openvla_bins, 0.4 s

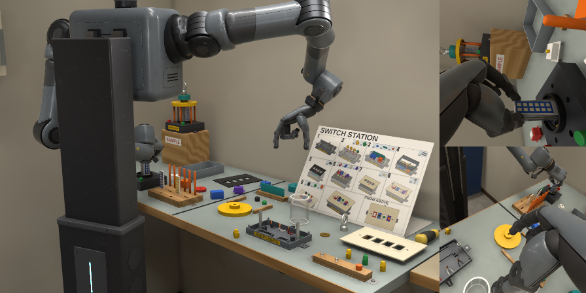R 227 -5 1587, -8 99 -10, -91 -3 42, 53, tips 17 -1 124, 28 94 125, 6 44 75, -13 40 66. L -288 44 1976, -49 56 67, -60 35 -72, 7, tips 17 -31 123, 25 -63 125, 6 -45 63, -14 -43 56. Base. Camera 581, -1 -98 -21

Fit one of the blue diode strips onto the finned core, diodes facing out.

128 128 128 128 128 128 142 128 128 128 128 128 128 128 128 128 128 128 128 128 134 129 128 128 128 0 126 137 130 129 119 131 128 128 128 128 128 128 128 128 128
